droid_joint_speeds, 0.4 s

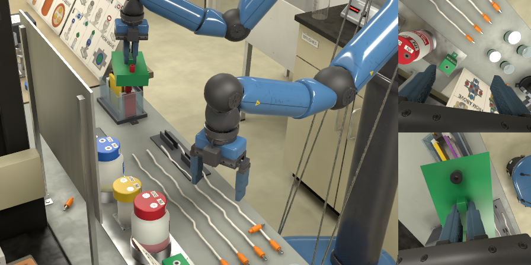R joints 27 28 89 0 -113 -98, 544 -453 223, 7 -3 -100, -94 33 -8, 13. L joints 4 47 64 0 -111 25, 678 252 270, 0 0 -100, -47 88 0, 94. Torso joints 830. Base. Camera 1275 1120 1085, -45 -71 -55, -86 52 3

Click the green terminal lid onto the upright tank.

[0.29, 0.33, -0.65, 0.00, 0.16, -0.93, 1.00, 0.00, 0.00, 0.00, 0.00, 0.00, 0.00, 0.00, 0.000, 0.000, 0.000, 0.000]
